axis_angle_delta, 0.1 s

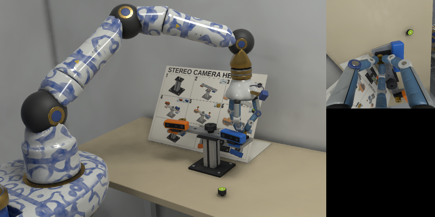R 510 -312 161, -1 -1 -100, -63 78 0, 12, tips 0 -14 147, 13 4 147, -11 10 147. Base. Camera -533 -855 603, 74 60 -30, 61 -79 -7

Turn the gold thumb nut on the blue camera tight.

position: 0.2 0.1 0.1; rotation: 0.34 -0.07 0.94 1.1; gripper: 1.5; thumb: 0.0 -0.2 0.0; index: -0.3 1.0 0.0; middle: -0.5 -0.6 0.0
base: 0.0 0.0 0.0
